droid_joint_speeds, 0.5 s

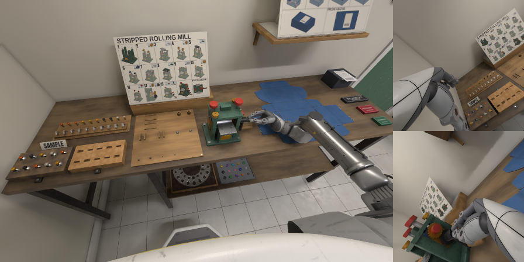R joints 6 53 -8 88 142 -49 3, 570 -338 74, -1 100 0, 100 1 -9, 0, tips 18 45 134, 25 55 135, 6 53 134, -10 43 69. L joints 0 89 46 122 95 -98 32, 435 516 446, 0 0 -100, -100 0 0, 104, tips 9 10 133, 25 -112 135, 6 -113 135, -11 -113 131. Torso joints 715. Base. Head -9 51. Camera 128 -12 599, 61 -10 -78, -16 -99 0

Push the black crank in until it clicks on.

[0.00, 0.00, -0.01, 0.03, -0.01, 0.03, 0.01, 1.00, -0.002, -0.008, 0.003, 0.001, 0.003, 0.001, 0.001, 0.003, 0.001, 0.000, 0.002, -0.005, 0.00, 0.00, 0.00, 0.00, 0.00, 0.00, 0.00, 0.00, 0.000, 0.000, 0.000, 0.000, 0.000, 0.000, 0.000, 0.000, 0.000, 0.000, 0.000, 0.000, 0.000, 0.000, 0.000, 0.000, 0.00, 0.00]
